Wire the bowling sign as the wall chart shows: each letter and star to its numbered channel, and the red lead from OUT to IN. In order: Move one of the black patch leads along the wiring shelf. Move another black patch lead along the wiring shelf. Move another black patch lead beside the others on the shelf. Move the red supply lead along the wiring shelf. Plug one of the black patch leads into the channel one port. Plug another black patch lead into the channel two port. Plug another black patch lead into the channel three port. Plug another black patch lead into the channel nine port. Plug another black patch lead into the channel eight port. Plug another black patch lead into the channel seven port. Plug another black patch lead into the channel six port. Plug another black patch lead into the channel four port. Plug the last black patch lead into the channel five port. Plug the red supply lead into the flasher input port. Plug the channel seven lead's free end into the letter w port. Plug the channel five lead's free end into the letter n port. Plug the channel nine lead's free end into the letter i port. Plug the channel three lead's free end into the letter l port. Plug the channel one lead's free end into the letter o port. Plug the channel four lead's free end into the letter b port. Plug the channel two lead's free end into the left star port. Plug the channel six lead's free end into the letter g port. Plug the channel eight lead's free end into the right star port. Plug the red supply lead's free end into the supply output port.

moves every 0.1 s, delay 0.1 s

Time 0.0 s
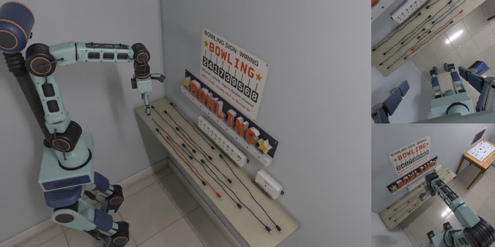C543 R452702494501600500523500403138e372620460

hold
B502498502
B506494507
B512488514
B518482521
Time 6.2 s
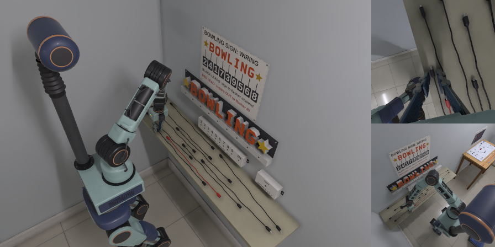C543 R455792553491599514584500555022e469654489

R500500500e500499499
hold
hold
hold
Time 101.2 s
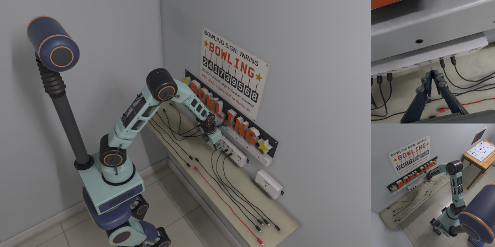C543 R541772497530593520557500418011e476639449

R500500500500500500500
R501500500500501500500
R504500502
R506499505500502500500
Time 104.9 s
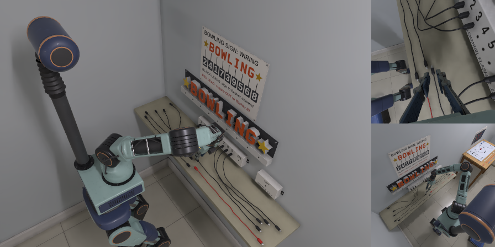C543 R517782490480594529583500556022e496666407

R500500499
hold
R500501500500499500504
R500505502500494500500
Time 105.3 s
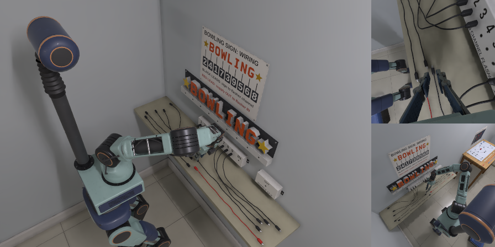C543 R517783490480594529582500557022e497667408

R500511503500489500500
R499515503500492500500
R498516502
R497514503
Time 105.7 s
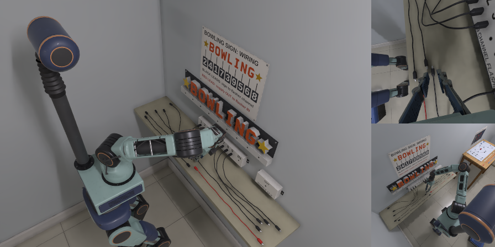C543 R517787491477594526576501565026e500671409

R497511504
R498506503
hold
hold
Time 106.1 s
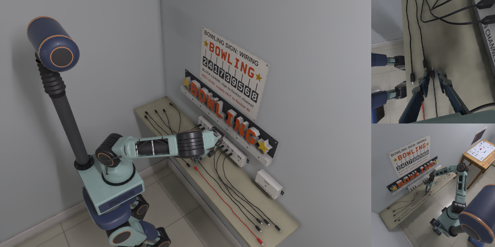C543 R516792492477594526576500565026e501673411

R499500501500500500490
R500500501501500500490
R500500500501499500476
hold
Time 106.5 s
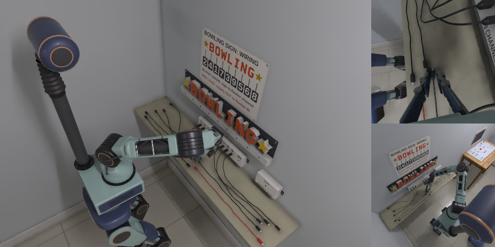C543 R516792493477594527576500565016e501673411

hold
hold
hold
hold
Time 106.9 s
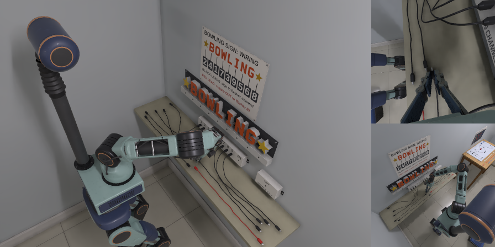C543 R516792493477594527575500566011e501673411

R500491500500503500500
R501482501500506500500e492488495
R502480501500514500500e489483496
R504483502500522501500
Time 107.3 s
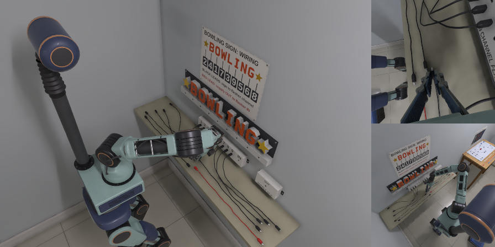C543 R516788493479594528578499562011e499670410

R506484503500528501500
R508484504500531500500
R510483505500532500500
R510483505500532500500
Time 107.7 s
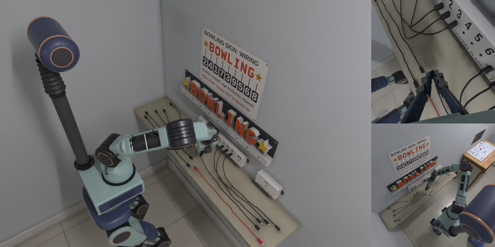C543 R519781494491594534596500527011e492658412

R512484505500532500500
R513485506500532500500
R514487507499532500500
R515490508499532500500
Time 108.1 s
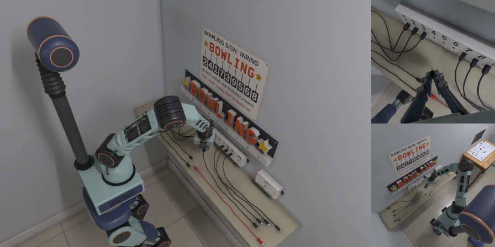C543 R524773496508593535598500478011e483645423

R515493508500532500500
R515496508500531500500
R513498507499528500500
R512500507499523499500
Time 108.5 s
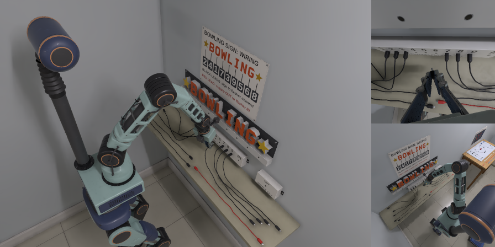C543 R530770500523593528576501435011e475637442

R512504507500516499500
R512506507500508499500
R508504505500503500500
hold
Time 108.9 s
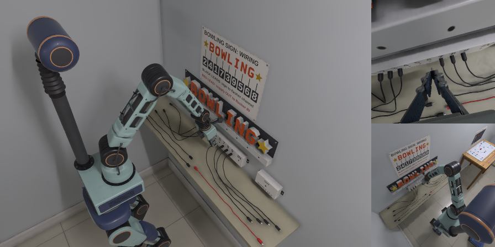C543 R536771504530593521557500418011e472637455

hold
hold
R504500502
R508500505500499500500
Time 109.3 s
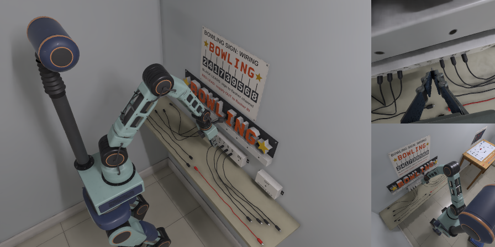C543 R536771504530593521557500418011e472638456

R508500505
R507500504500499500500
R506500505
R507500505
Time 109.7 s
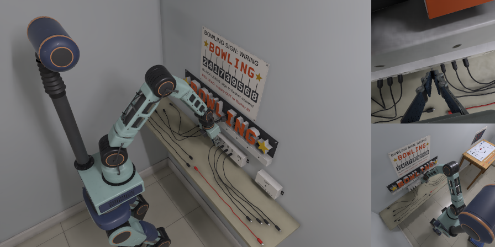C543 R539771506529593521558500418011e475639456

R508500506
R509500507
R509500506
hold
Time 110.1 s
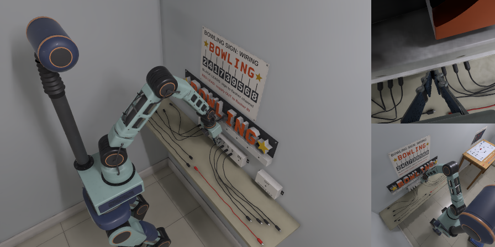C543 R541771507529594521558500419011e476641456

hold
R503500502501500498514
R500499501501500498511
hold
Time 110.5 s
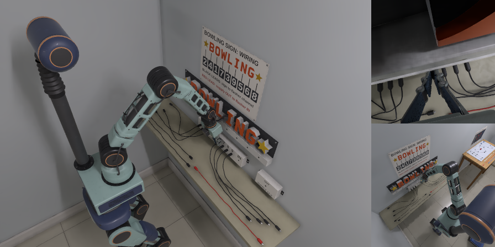C543 R541771507529593521558500419012e476641457

R501498499
R499490498500500500500
R495481497500502500500
R489478496500510500500
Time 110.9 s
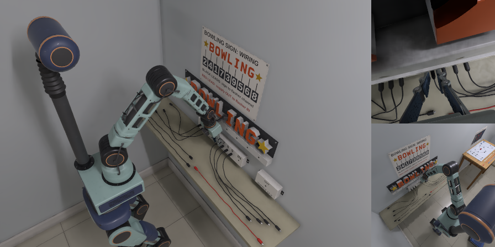C543 R541770507530593521558500419022e475639456

R483481495500519500500
R477489495500525500500e465487522
R473497495499529500500e466492527
R471504496499531500500e468497532
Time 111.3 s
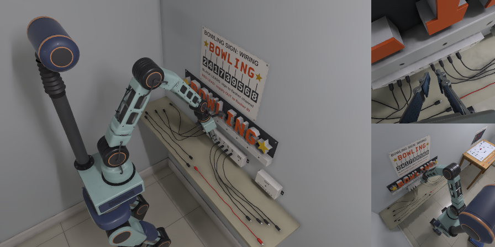C543 R534762505534593514536501407022e462633460

R470508497500532500500e471502533
R472511497500531500500e475505532
R472514497499531501500
R474515498499531500500
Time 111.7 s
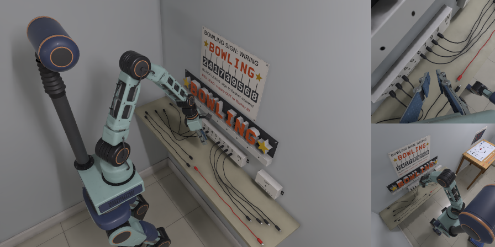C543 R520766504536593496485501401022e447634477

R475517498500532500500
R477518499500531500500
R479518499500530500500
R482518499500526500500
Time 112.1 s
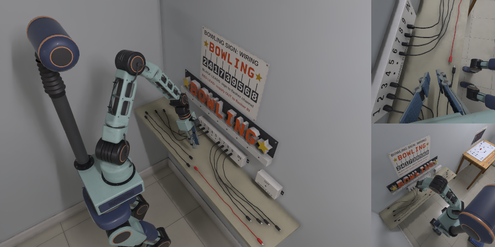C543 R510772503531593482446501416022e443638486

R486517499500521501500
R490518499500513501500
R493517500
R496511500500500500500
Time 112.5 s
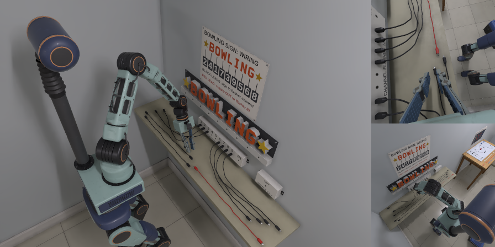C543 R504780503523594473422501438022e443645495

R498504500500500500500
R500500500
hold
R500501500
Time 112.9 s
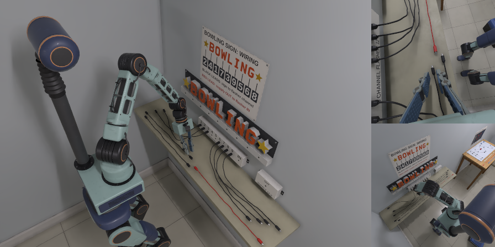C543 R503783503523593472422501438022e443646496

R501506500500504500500
R502511499500507500500
R502515499500505500500
R502516499
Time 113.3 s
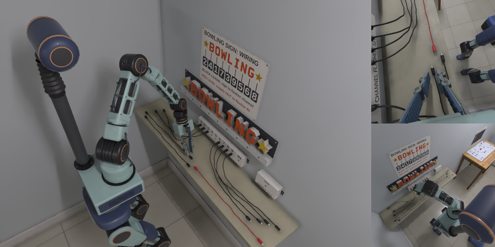C543 R503786502521593471418500443022e445650499

R502514496
R503510495
R502505497
hold
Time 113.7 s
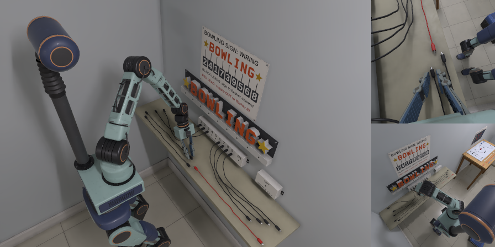C543 R504791501520593471417501444022e447653501

R500501500
hold
R500500500500500500490
R500500500500500500490
R500500500500500500490
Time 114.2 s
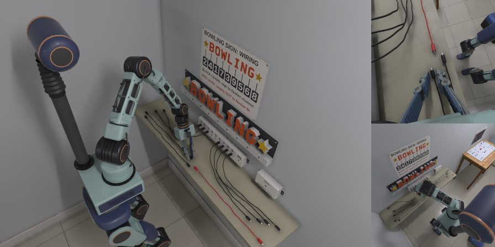C543 R504792501520594471417501444013e447653501

R500500500500500500487
hold
hold
hold
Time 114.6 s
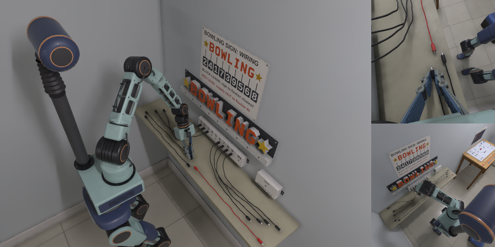C543 R504792501520594471417501444011e447653501

hold
R500490500500498500500
R501481500500495500500
R502479502500487500500
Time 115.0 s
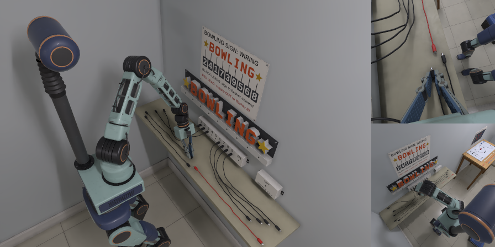C543 R504788501522594472420501441011e445650499

R504482504500479500500
R506482505500474500500
R508482506500471500500
R511482508499470500500
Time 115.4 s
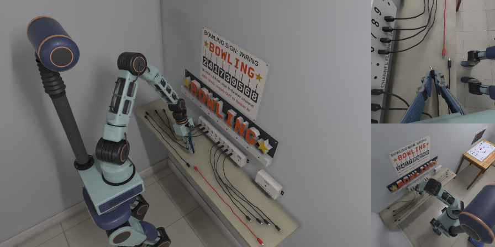C543 R506780503529594481442501418011e443644493

R512483510499470500500
R513484511500470500500
R515487512501470500500
R516490513501470500500
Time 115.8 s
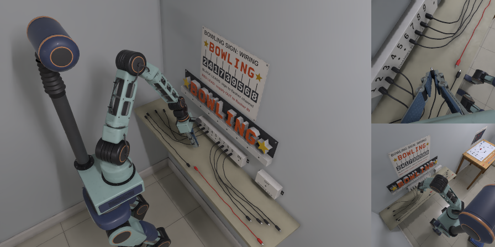C543 R513772508536593497491501400011e446636481

R516492513500470500500
R517494513500469500500
R516497512500470500500
R514499511501474500500
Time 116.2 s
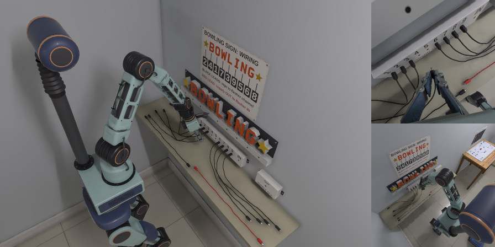C543 R520770513534593513536500407011e456634471

R512501510501478500500
R513504510501486500500
R513506509500493500500
R508504506500497500500
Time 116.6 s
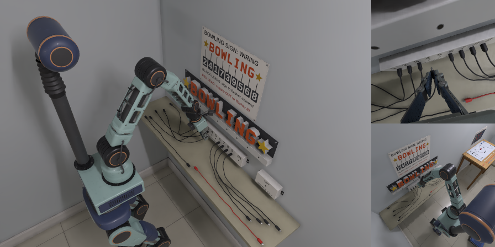C543 R525771517530593520555500417011e465636465

hold
R500499500
hold
R501500500
R504500503500501500500
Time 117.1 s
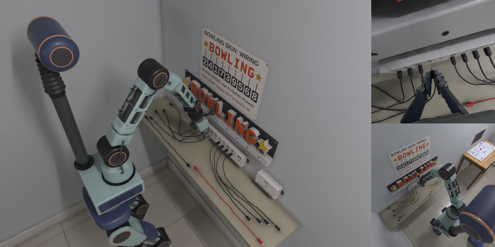C543 R526771518530593521557500417011e467638465

R507499505500502500500
R507499505
R506500505
R506501504
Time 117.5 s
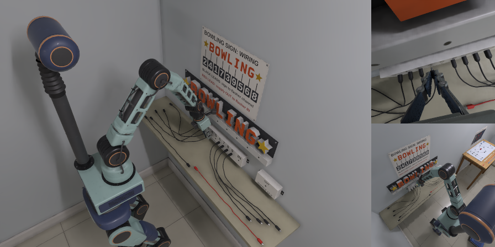C543 R529771520531593520555500416011e469639466

R507500504
R509499506
R510500507
R509500506
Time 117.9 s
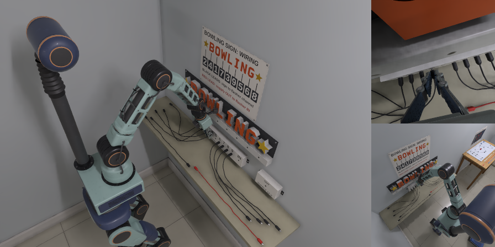C543 R530771521530594519555500416011e471640466

hold
R506499504
hold
R506499504501500499514
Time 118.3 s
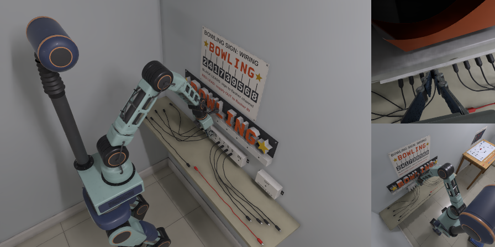C543 R531771521529594519555500416011e471641466

R503499502501500499511
R499500500
R498500501
R498499500
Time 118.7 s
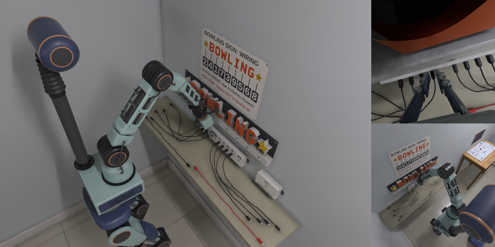C543 R531771522530593520555500417022e471640466

R497490497
R494480495500502499500
R489476491500510499500e478485493
R484479487500520500500e471485500
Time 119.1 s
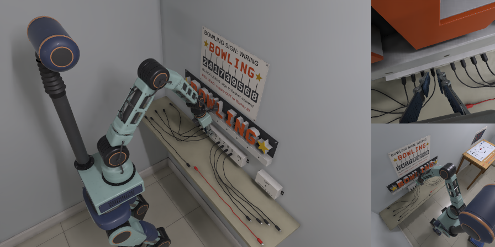C543 R529765520531593519552500415022e467637464

R481485481500527501500e466486507
R478490478500531500500e466489510
R476497476500532500500e471493511
R476503475499532500500
